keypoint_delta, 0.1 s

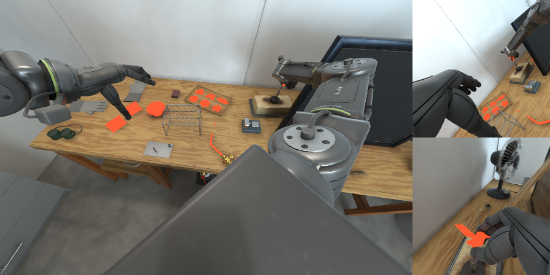R 441 488 672, 5 82 57, 100 0 -8, 12, tips 12 27 105, 20 52 105, 5 52 105, -9 36 47, -18 35 43. L -159 225 253, 30 93 23, -49 36 -79, 81, tips 13 10 103, 18 -89 104, 3 -90 105, -11 -90 102, -24 -88 86. Base. Head -40 57. Camera 1473, 0 84 54, 100 0 0

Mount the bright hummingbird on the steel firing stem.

R499507501512501498489501500t501509498i499495499m500497498r500499500l500500500 L500500500
